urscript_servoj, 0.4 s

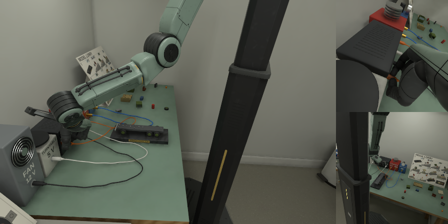R joints -62 20 52 -34 -87 142, 419 359 794, 22 14 -96, 38 -92 -5, 0, tips 20 43 128, 24 67 132, 8 54 75, -14 51 67. Torso joints 808. Base. Camera -123 744 1263, 34 -82 -46, -90 -42 9
servoj([-1.0905, 0.3552, 0.9050, -0.5996, -1.5238, 2.4765])
rq_move(255)
set_thumb([0.020, 0.043, 0.128])
set_index([0.024, 0.067, 0.132])
set_middle([0.008, 0.054, 0.075])
set_ring([-0.014, 0.051, 0.067])
set_torso([0.808])
set_base([0.000, 0.000, 0.0000])

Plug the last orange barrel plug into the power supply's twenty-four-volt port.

servoj([-1.0888, 0.3645, 0.8962, -0.6001, -1.5169, 2.4770])
set_thumb([0.026, 0.064, 0.117])
set_index([0.029, 0.046, 0.118])
set_base([0.000, 0.000, -0.0002])
